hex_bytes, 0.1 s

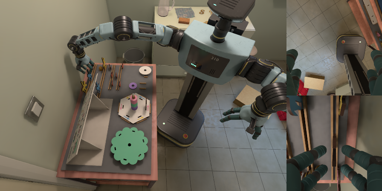R -379 818 724, 1 100 0, -100 1 3, 23, tips 18 -20 130, 19 19 131, -19 19 131, -19 -19 131. L 401 630 255, 0 100 0, -83 0 55, 112, tips 19 66 131, 19 -66 131, -19 -66 131, -19 66 131. Base. Camera 936, 0 84 54, 100 0 0

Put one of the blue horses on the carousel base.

7FB7FE886800800800CAA800800800800800800800800800800800800800800800800800800000800800800800800800800800800800800800800800800
